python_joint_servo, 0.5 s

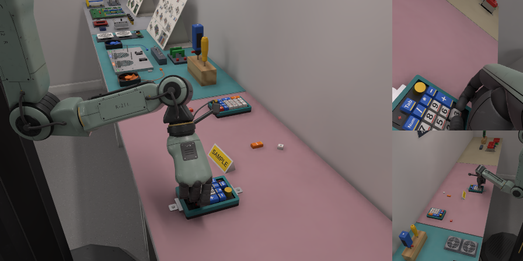R joints -7 -8 115 -29 -97 66, 452 -43 34, -5 10 -99, 41 -91 -11, 4, tips 22 39 129, 24 71 131, 8 54 76, -13 51 68. Torso joints 764. Base. Camera 533 -621 603, -12 83 -54, 99 14 0
arm.servo_j([-0.117, -0.140, 2.015, -0.510, -1.685, 1.160])
arm.gripper.move(0.004)
arm.move_thumb(0.022, 0.039, 0.129)
arm.move_index(0.024, 0.071, 0.131)
arm.move_middle(0.008, 0.054, 0.076)
arm.move_ring(-0.013, 0.051, 0.068)
torso.move(0.764)
base.move(0.000, 0.000, 0.000)

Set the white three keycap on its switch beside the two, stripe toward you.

arm.servo_j([-0.119, -0.143, 1.991, -0.509, -1.662, 1.173])
arm.gripper.move(0.000)
arm.move_thumb(0.023, 0.046, 0.126)
arm.move_index(0.025, 0.065, 0.128)
arm.move_ring(-0.013, 0.050, 0.068)
